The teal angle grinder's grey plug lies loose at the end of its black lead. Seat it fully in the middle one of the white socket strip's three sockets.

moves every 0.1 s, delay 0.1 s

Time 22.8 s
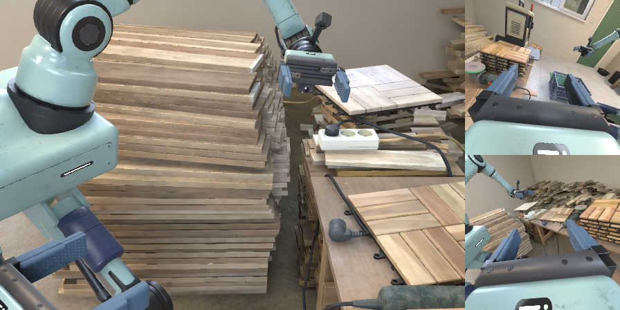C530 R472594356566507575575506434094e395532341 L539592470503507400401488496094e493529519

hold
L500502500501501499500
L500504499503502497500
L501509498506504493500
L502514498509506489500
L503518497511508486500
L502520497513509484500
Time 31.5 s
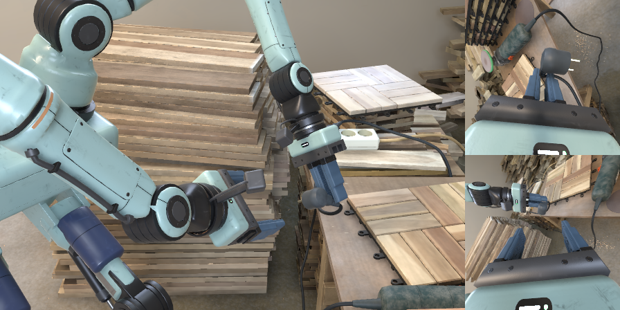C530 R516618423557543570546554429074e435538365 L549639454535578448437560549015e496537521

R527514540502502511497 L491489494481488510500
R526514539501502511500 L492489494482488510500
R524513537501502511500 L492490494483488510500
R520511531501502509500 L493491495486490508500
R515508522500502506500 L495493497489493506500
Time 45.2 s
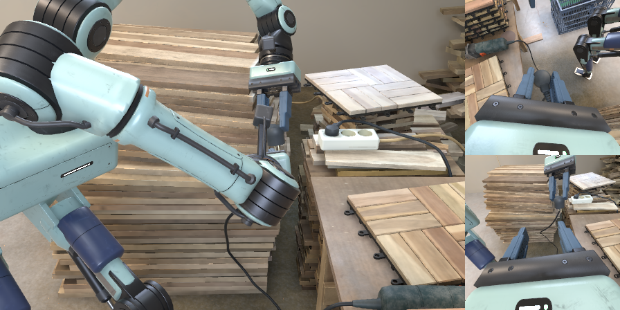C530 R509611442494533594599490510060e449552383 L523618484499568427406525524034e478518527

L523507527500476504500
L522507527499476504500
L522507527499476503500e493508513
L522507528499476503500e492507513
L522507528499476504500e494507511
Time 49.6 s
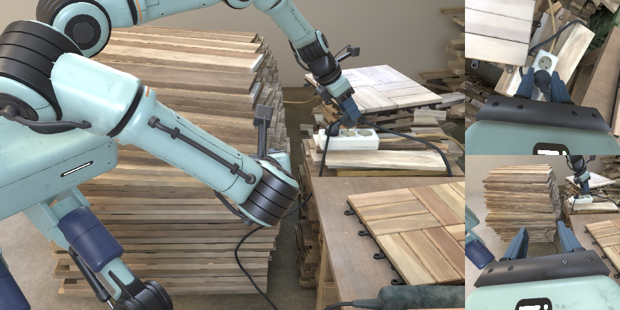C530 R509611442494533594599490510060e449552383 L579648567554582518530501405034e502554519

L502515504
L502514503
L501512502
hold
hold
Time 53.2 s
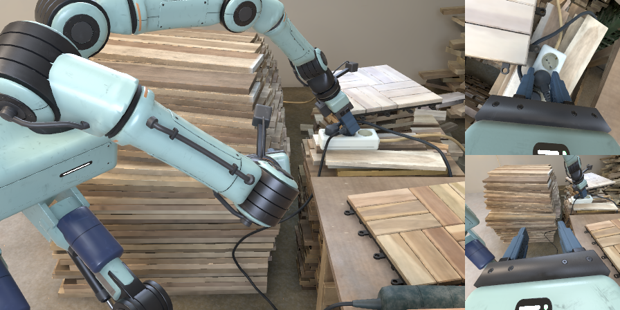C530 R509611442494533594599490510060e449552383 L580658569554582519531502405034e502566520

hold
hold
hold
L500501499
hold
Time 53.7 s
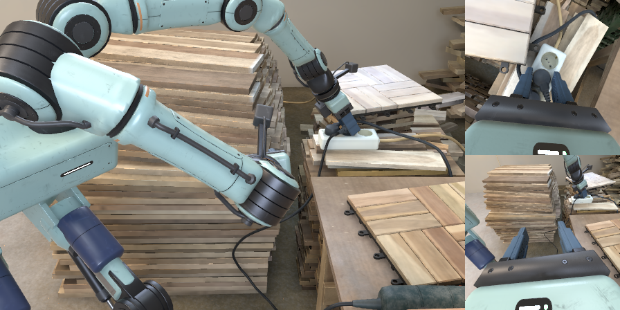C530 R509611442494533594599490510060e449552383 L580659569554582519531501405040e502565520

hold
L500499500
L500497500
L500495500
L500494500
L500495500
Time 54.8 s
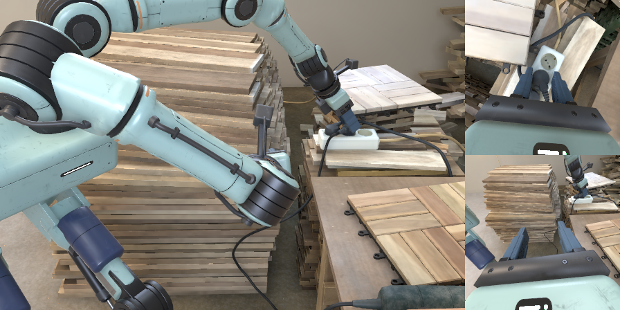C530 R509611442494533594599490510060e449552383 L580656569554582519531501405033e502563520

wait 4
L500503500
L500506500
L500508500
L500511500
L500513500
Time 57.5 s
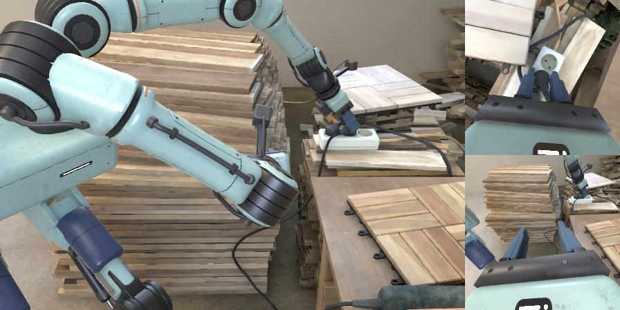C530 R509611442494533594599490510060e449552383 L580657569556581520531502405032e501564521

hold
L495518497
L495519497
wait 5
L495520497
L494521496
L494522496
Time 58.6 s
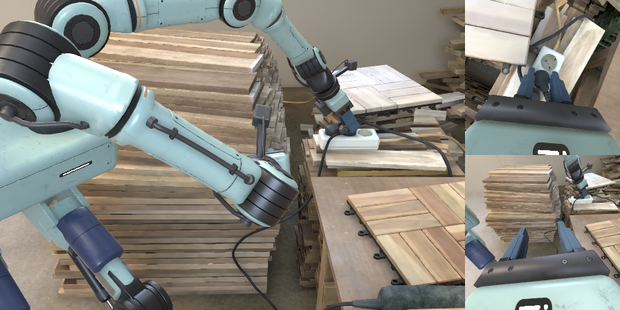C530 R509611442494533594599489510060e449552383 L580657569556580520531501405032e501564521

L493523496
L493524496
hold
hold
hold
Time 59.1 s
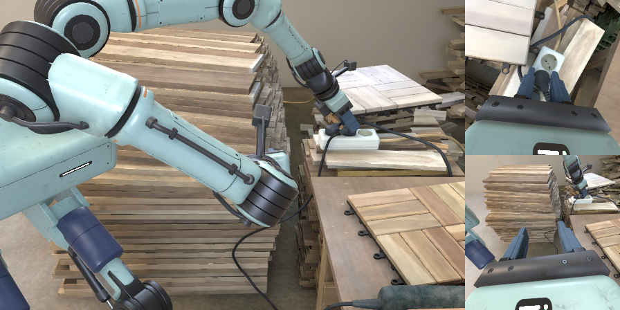C530 R509611442494533594599489510060e449552383 L580657569557580520531502405032e501564522

hold
L495518497
L496512498
L498507499
L499502499
L499499499
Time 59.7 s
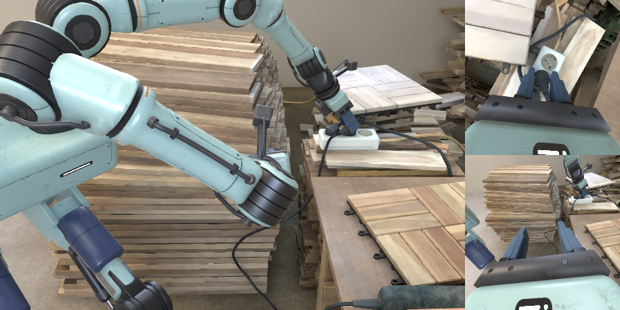C530 R509611442494533594599490510060e449552383 L580657569555581519531501405032e501564521

L499498499
L499497499
hold
hold
hold
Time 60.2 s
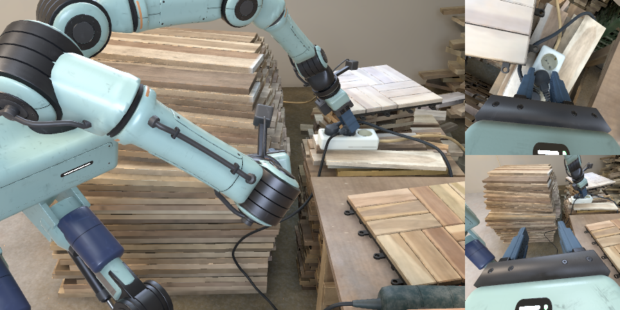C530 R509611442494533594599490510060e449552383 L579657569554582518531501405032e502563520

hold
hold
hold
L501498501
L501497501
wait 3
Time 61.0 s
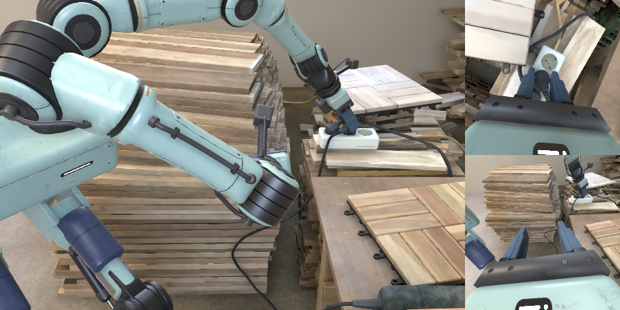C530 R509611442494533594599490510060e449552383 L580656569554582518531501405032e502563520

hold
L500501500
L500502500
L500503500
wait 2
L500501500500500500510
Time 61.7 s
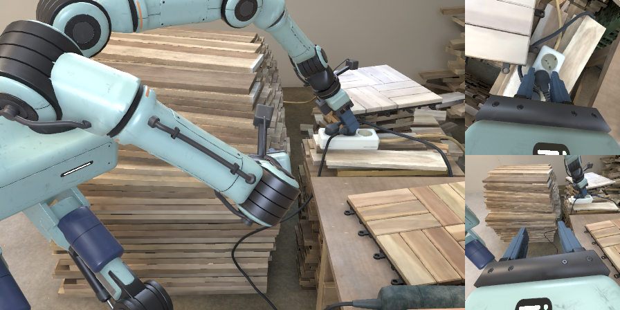C530 R509611442494533594599490510060e449552383 L579657569554582518531501405032e502563520

hold
hold
L500501500
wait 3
L499498499
L497495499
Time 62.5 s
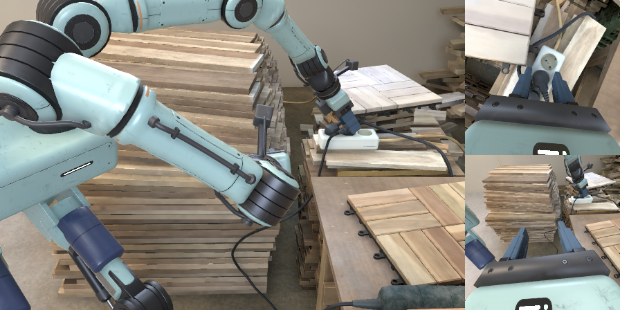C530 R509611442494533594599490510060e449552383 L580657569554582518531501405042e502564520

L493490498
L489485497500499500506
L484478494
L480472490500500500508
L475467488
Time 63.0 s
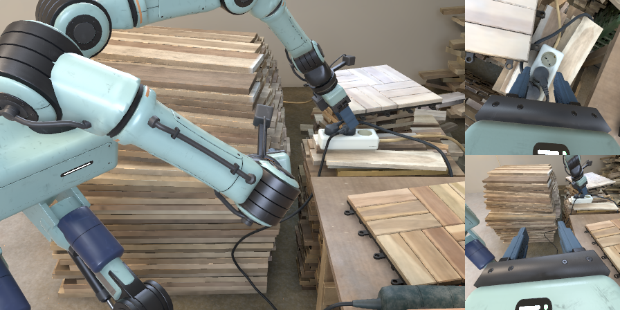C530 R509611442494533594599490510060e449552383 L576651567554582519532501405057e499551522

L473466486500500500504
L477470487
L483478489
L490488494500501501500
L495495497
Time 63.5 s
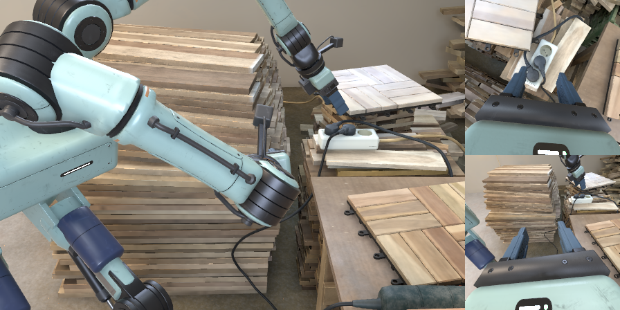C530 R509611442494533594599490510060e449552383 L567639562554582519532501405060e490535527

hold
hold
hold
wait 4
L499501501
L499502501
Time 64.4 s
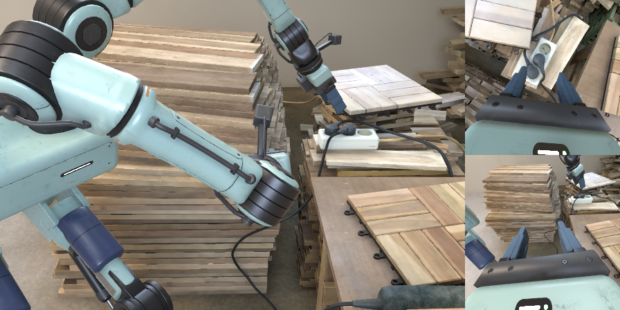C530 R509611442494533594599490510060e449552383 L566638562554582519531502405060e491534526

hold
hold
hold
hold
hold
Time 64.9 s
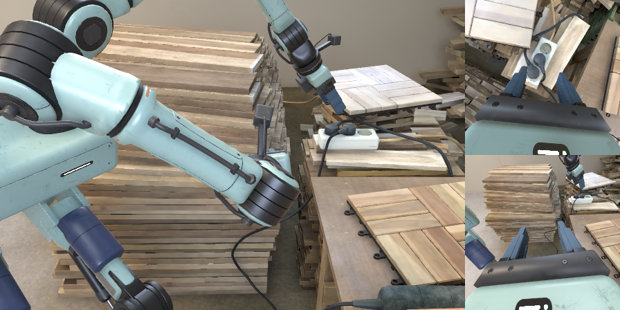C530 R509611442494533594599490510060e449552383 L566639562554582519531502405060e490535527

hold
hold
hold
hold
hold
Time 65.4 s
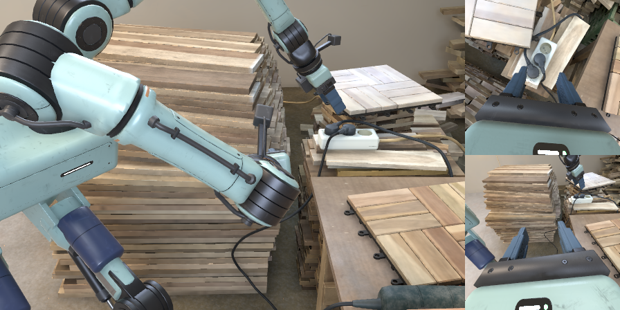C530 R509611442494533594599490510060e449552383 L566639562554582519531502405060e490535527

done
